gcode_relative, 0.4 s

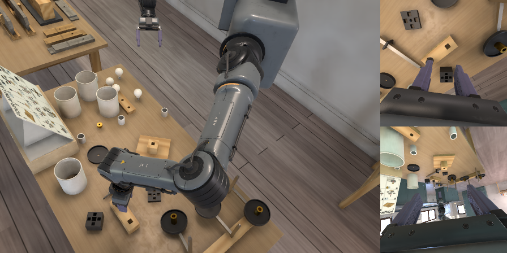R 435 -253 348, -25 74 -62, -95 -31 0, 94. L 312 491 200, 0 0 -100, 0 100 0, 46. Base. Camera 128 859 1145, 2 -63 -77, -98 -18 12

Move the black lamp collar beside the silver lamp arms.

T2 G91 G1 X-29.8 Y-56.7 Z-63.5 A0.0 B0.0 C7.1 S77.9
